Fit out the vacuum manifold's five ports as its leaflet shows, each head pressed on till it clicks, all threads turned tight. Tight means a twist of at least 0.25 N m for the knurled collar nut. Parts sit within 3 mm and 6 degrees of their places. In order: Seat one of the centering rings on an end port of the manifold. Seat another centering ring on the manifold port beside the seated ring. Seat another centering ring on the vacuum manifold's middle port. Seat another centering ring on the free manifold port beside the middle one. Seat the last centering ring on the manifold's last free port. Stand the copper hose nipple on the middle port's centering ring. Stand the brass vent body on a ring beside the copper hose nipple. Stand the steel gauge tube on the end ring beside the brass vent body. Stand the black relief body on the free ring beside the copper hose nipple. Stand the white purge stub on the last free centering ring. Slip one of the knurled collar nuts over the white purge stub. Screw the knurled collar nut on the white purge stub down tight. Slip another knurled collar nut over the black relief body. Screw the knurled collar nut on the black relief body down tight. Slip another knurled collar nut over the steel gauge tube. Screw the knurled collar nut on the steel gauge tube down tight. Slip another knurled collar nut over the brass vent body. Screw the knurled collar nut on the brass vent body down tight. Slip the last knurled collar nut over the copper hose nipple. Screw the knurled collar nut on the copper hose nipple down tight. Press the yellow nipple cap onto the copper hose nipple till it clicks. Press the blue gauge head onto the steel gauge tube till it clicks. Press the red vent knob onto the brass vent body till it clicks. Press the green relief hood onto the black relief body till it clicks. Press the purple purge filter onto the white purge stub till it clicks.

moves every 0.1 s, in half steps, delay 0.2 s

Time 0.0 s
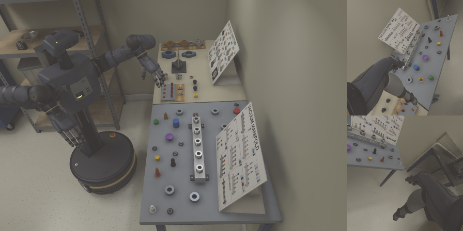C544 R378695433500600500578500437096t515488623i521606624m504606625r487607622l472604602e280656462 L455697526500600500422500563096t515512623i521394624m504394625r487393622l472396602e446685613

hold
R500496500 L500496500
R500488500e500488500 L500488500e500488500
R500474500e500474500 L500474500e500474500
R500462500e500462500 L499464502e500464500
R499454502e500458500 L499454502e500458500
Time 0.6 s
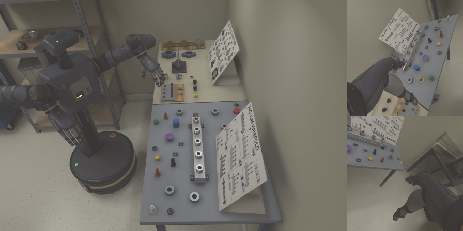C544 R378693433500600500578500437096t515488623i521606624m504606625r487607622l472604602e280655462 L455695526500600500422500563096t515512623i521394624m504394625r487393622l472396602e446684613

R499450502e502456501 L500448500e498454499
R500454500e502458501 L500454500e498456499
R500460500e500460500 L500460500e500460500
R500460500e500460500 L500460500e500460500
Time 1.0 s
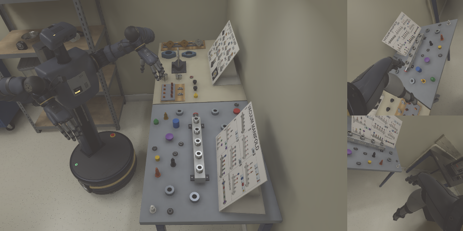C544 R378683433500600500578500437096t515488623i521606624m504606625r487607622l472604602e280647462 L455684526500600500422500563096t515512623i521394624m504394625r487393622l472396602e446675613

R500460500e500460500 L500458500e500460500
R500458500e500460500 L500458500e500460500
R500458500e500460500 L500458500e500460500
R500462500e500460500 L500462500e500462500
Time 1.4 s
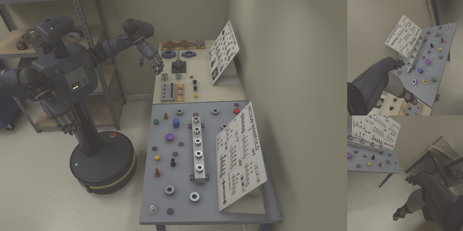C544 R378674433500600500578500437096t515488623i521606624m504606625r487607622l472604602e280638462 L455675526500600500422500563096t515512623i521394624m504394625r487393622l472396602e446666613

R500464500e500460500 L500464500e502462501
R500462500e500460500 L500462500e500460500
R499460502e500460500 L499460502e500460500
R499460502e500460500 L499460502e500460500
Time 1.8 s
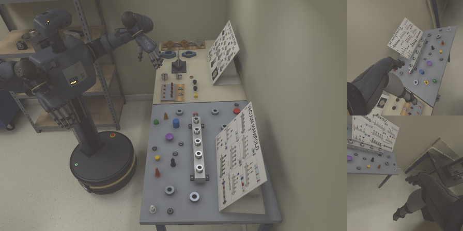C544 R378665433500600500578500437096t515488623i521606624m504606625r487607622l472604602e280629462 L455667526500600500422500563096t515512623i521394624m504394625r487393622l472396602e446657613

R500460500e500460500 L500460500e500460500
R500464500e498462499 L500464500e502462501
R500474500e497464498 L500474500e502466504
R500486500e498478499 L500486500e502480504
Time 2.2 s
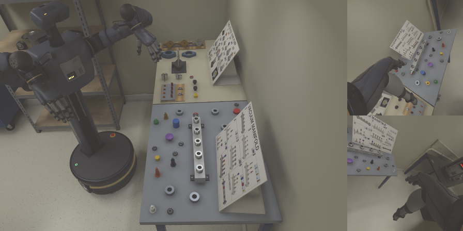C544 R378656433500600500578500437096t515488623i521606624m504606625r487607622l472604602e280620462 L455658526500600500422500563096t515512623i521394624m504394625r487393622l472396602e446648613

hold
hold
hold
hold
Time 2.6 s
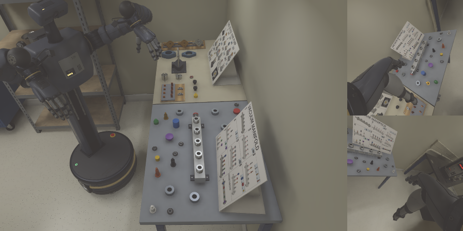C544 R378654433500600500578500437096t515488623i521606624m504606625r487607622l472604602e280615462 L455656526500600500422500563096t515512623i521394624m504394625r487393622l472396602e446644613

hold
B503500498
B510500494
B521500488
B532499481
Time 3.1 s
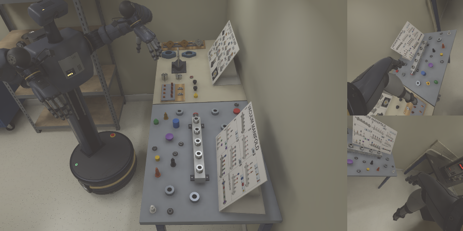C544 R378654433500600500578500437096t515488623i521606624m504606625r487607622l472604602e280615461 L455655526500600500422500563096t515512623i521394624m504394625r487393622l472396602e446644613

B541499475
R504504491 L504504491 B549499471
B556498467
R498500499 L500500497 B562498463
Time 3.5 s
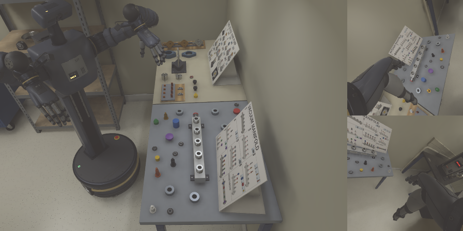C544 R380654422500600500574500433096t515488623i521606624m504606625r487607622l472604602e284615455 L462655511500600500426500567096t515512623i521394624m504394625r487393622l472396602e458644598

B565498462
B566498461
B565498461
B563498463
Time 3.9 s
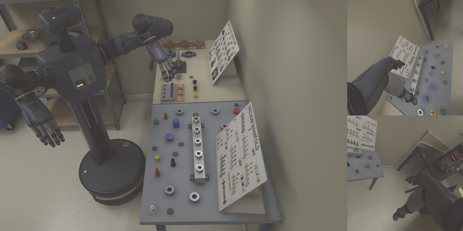C544 R382654398500600500566500425096t515488623i521606624m504606625r487607622l472604602e290615442 L474655478500600500434500575096t515512623i521394624m504394625r487393622l472396602e479644565

B558498465
B552498469
B544499475
B535499481
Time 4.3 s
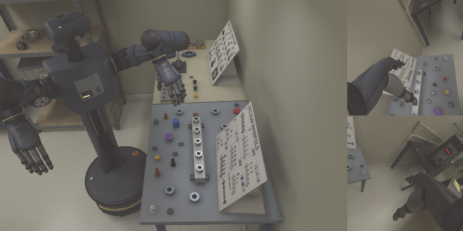C544 R382654373500600500557500418096t515488623i521606624m504606625r487607622l472604602e296615428 L483656441500600500443500582096t515512623i521394624m504394625r487393622l472396602e498644528

B524499486
R500496507 L498496509 B514499492
B504499500
B500500511
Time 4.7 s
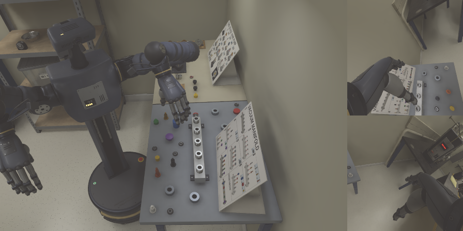C544 R381654358500600501552501414096t515488623i521606624m504606625r487607622l472604602e298615420 L486656420500600500448500586096t515512623i521394624m504394625r487393622l472396602e506644506

B499500523
L502500504 B500500535
R507502498 B500500547
R506500499 L506502499 B500500557
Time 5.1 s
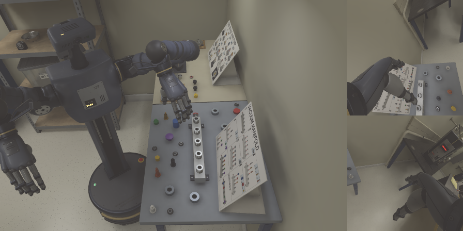C544 R386654359500600500554500416096t515488623i521606624m504606625r487607622l472604602e302615416 L488655424500600500446500584096t515512623i521394624m504394625r487393622l472396602e507644509

R503498502 L503500502 B500500565
L501498506 B500500570
B500500574
R502500501 B500500576
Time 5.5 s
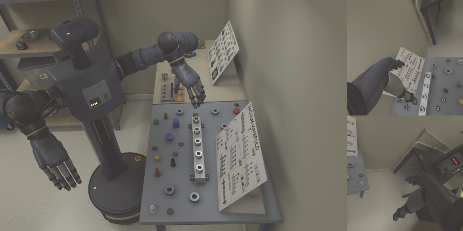C544 R412654362500600500567500426096t515488623i521606624m504606625r487607622l472604602e319615406 L502656443500600500433500574096t515512623i521394624m504394625r487393622l472396602e505644531

L500500500 B500500575
R500500500 B500500572
B500500567
B500500560
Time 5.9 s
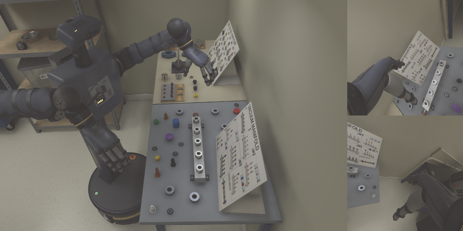C544 R445654375500600500582500443096t515488623i521606624m504606625r487607622l472604602e344615396 L514655475500600500418500557096t515512623i521394624m504394625r487393622l472396602e497644561

B500500551
R497500498 L498500496 B500500540
B500500528
B500500515
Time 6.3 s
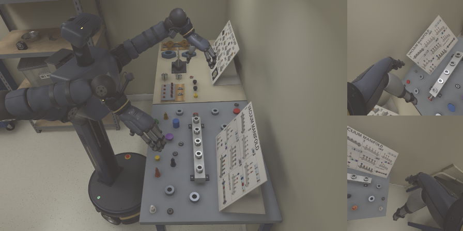C544 R468654391500600500591500460096t515488623i521606624m504606625r487607622l472604602e366615392 L518655501500600500408500540096t515512623i521394624m504394625r487393622l472396602e486644583

R495500496 L498498496
hold
hold
L500500500
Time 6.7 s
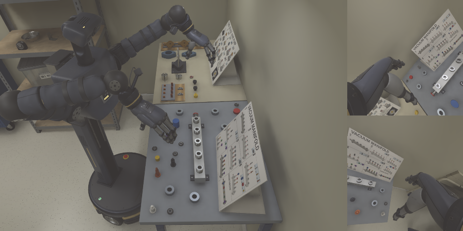C544 R474654396500600500594500465096t515488623i521606624m504606625r487607622l472604602e372615392 L518655509500600500406500535096t515512623i521394624m504394625r487393622l472396602e482644588

hold
hold
hold
hold
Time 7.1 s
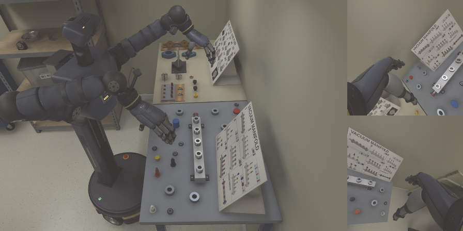C544 R474654396500600500594500465096t515488623i521606624m504606625r487607622l472604602e372615392 L518655508500600500406500535096t515512623i521394624m504394625r487393622l472396602e482644588

hold
Li498500500m500512501r500507501l500501500
Li496500500m500543488r500533498l502518507
Li495500500m501558464r501561474l505549500
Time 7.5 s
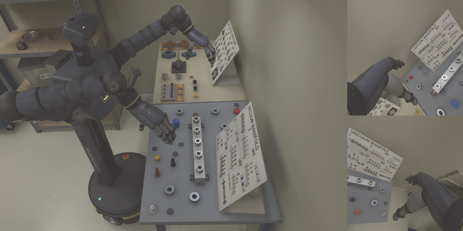C544 R474654396500600500594500465096t515488623i521606624m504606625r487607622l472604602e372615392 L518655508500600500406500535096t515512623i521394624m504394625r487393622l472396602e482644588

Lm502543455r502554453l507562474
Li498500500m502519466r499529452l504542454
Lm501504486r500507473l502515462
Lm500502493r501501489l500499482
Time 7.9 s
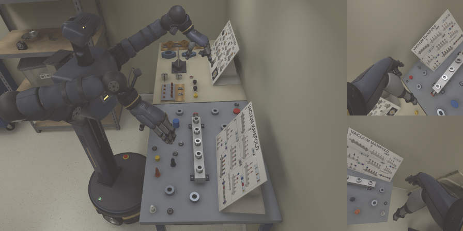C544 R474654396500600500594500465096t515488623i521606624m504606625r487607622l472604602e372615392 L518655508500600500406500535072t515512623i516396624m505454586r488458586l478457590e482644588

Lm500500496r501500495l500500494
L506506505t500493501i500507501m500500497l501500496
L520518513500504500500t500488501i500511501l501500498
L539536522500506500500t500487501i500513501
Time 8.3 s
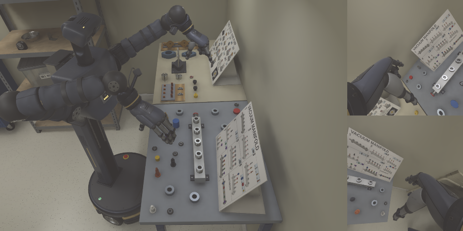C544 R474654396500600500594500465096t515488623i521606624m504606625r487607622l472604602e372615392 L518655508500600500406500535071t515512623i515395624m506456575r490460567l478461561e482644588

L553554530500508500500t500489497i500514491
L561566536500508500500t500489491i500514486
L564570538500508500500t501487483i501511484
L564572538498510499500i501510491
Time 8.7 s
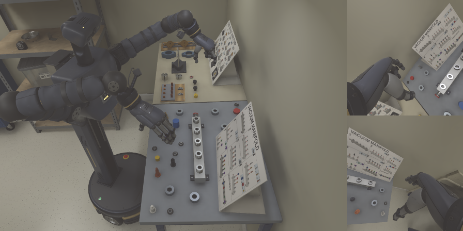C544 R474654396500600500594500465096t515488623i521606624m504606625r487607622l472604602e372615392 L527665514500600500408500540045t515495623i515415621m506456575r490460566l479461560e482650592

L561574536498510499500t500489491i500503496
L561574536500508500500t499496497i500502499e493534522
L559576534500508500500t500497499i500503500e496530515
L558578533500508500500t500500499i500503499e496532512
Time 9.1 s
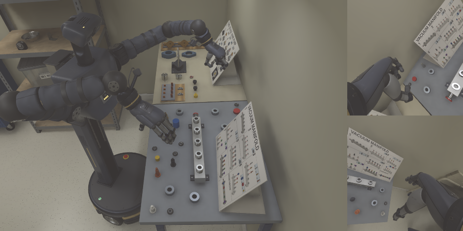C544 R474654396500600500594500465096t515488623i521606624m504606625r487607622l472604602e372615392 L541681522500600500411500546026t516481607i516425608m506456575r490460566l479461560e481659598

L555582534500508497500t500495499i501507498m500500498r500499498l500500498e500534507
L552582531500508497500t500499500i500501500m500500499r500499500l500500499e498532506
L550582530498508499500t501495499i501506499m500500498r500500499l500500499
L548586529500506500500t501500500i500497501m500500501r500500501l500500501
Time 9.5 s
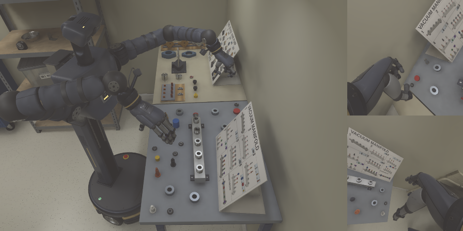C544 R474654396500600500594500465096t515488623i521606624m504606625r487607622l472604602e372615392 L554698529500600500414500552020t516478606i517430607m506456574r490460565l479461559e481666600

L546586525500506500500
L542588524500506500500i499496501r500500501
L540590523500506497500
L539592522500506497500
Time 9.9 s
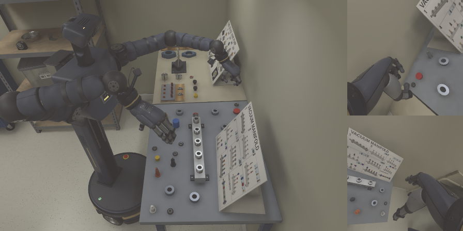C544 R474654396500600500594500465096t515488623i521606624m504606625r487607622l472604602e372616392 L564717535499600500417499556020t517477606i517428607m506456574r490459566l478461560e482674599

L536594522500506500500e509536472
L533594520500506500500e511536466
L530594517501506498500
L525586514501504498500
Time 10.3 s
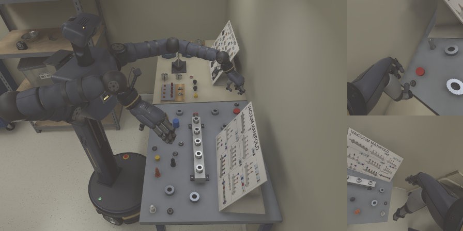C544 R474654396500600500594500465096t515488623i521606624m504606625r487607622l472604602e372615392 L572738540499600500420499560021t517478606i517428608m506456574r490460566l478461560e484682593

L516568509
L508546506498502499500
L503522502
hold
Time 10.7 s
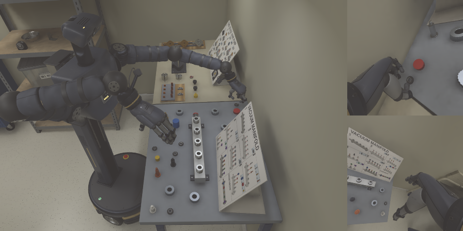C544 R474654396500600500594500465096t515488623i521606624m504606625r487607622l472604602e372615392 L577755543499600500422499562021t517478606i517428608m506456574r490460566l478461560e486691585

L500498500501500498500
hold
hold
hold
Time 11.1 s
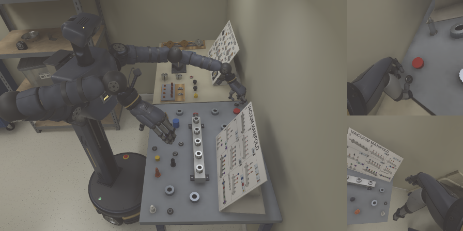C544 R474654396500600500594500465096t515488623i521606624m504606625r487607622l472604602e372615392 L577756543500600500422500563021t517478606i517428608m506456574r490460566l478461560e486693583

L501510498
L501522498
L501528498
L500526500
L500520500
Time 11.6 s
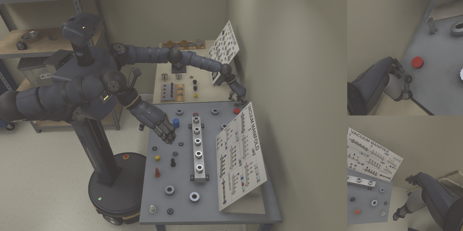C544 R474654396500600500594500465096t515488623i521606624m504606625r487607622l472604602e372615392 L578759543500600500422500563021t517478606i517428608m506456574r490460566l478461560e486694582

L500512500
L500506500
hold
hold
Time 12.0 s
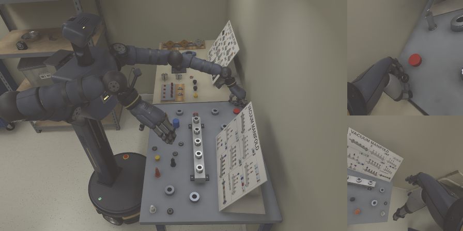C544 R474654396500600500594500465096t515488623i521606624m504606625r487607622l472604602e372615392 L578763543500600500422500563021t517478606i517428608m506456574r490460566l478461560e486696580

L500504500
L500506500
hold
hold
Lt500495501i500504501
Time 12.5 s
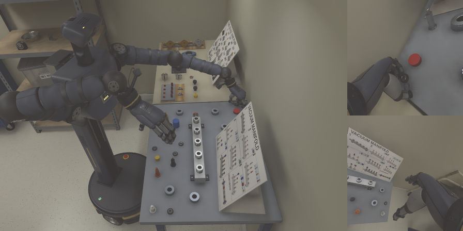C544 R474654396500600500594500465096t515488623i521606624m504606625r487607622l472604602e372615392 L578764543501600500422501563020t517478606i517428607m506456574r490460566l478461560e486696579

hold
Lt500496500i500504500
Li501505500
hold
Lt500502500i500500501
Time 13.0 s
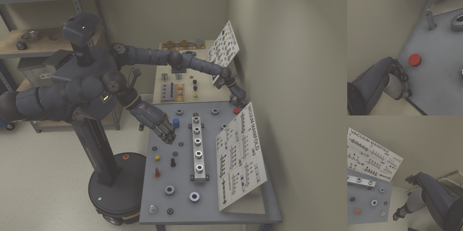C544 R474654396500600500594500465096t515488623i521606624m504606625r487607622l472604602e372615392 L578764543501600500422501563015t517474607i517432607m506456574r490460566l478461560e486696579

Lt500500499i500500499m500500498r500500499l501500499
Lm500500497r500500497l501500497
Lt501498500i500502500m500500497
Lm500500497r500500497l500500497
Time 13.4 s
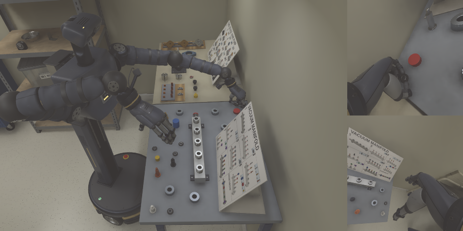C544 R474654396500600500594500465096t515488623i521606624m504606625r487607622l472604602e372615392 L578764543500600500422500563014t517474606i518434607m506456573r490460565l479461559e486697579

Lm500500497r500499498l500499498
L499502502t500498500r500499498
hold
L500500500
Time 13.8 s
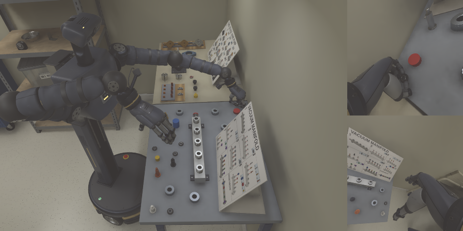C544 R474654396500600500594500465096t515488623i521606624m504606625r487607622l472604602e372615392 L578764543500600500422500563013t517473606i518434607m506456569r490459562l479460556e486697579

L500494500
L500482500
L494464495i500503499
L480450487t500498499e495468544
